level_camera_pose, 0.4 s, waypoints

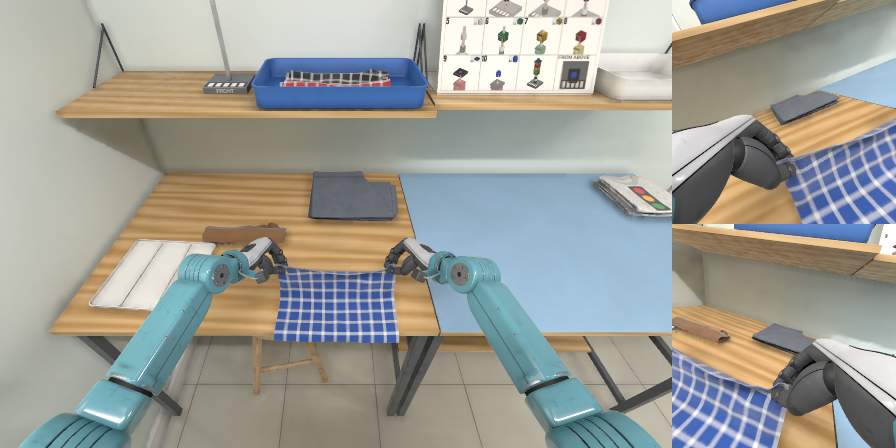R 131 575 463, -52 84 14, 0 -16 99, 0, tips 16 41 122, 20 54 124, 4 53 123. L -132 575 461, 43 89 15, 0 17 -99, 0, tips 15 -43 123, 21 -54 125, 4 -53 124. Base. Head 0 43. Camera 1462, 0 68 73, 100 0 0
R533644366448584514500484599000t500500500i500500500m500500500 L467644365543589515500517401000t500500500i500500500m500500500 B500500500 E500500

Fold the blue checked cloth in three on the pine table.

R533645362448583520500477597000t501508497i500493497m500499500 L467645362543588522500525403000t501491496i499508497m500501500
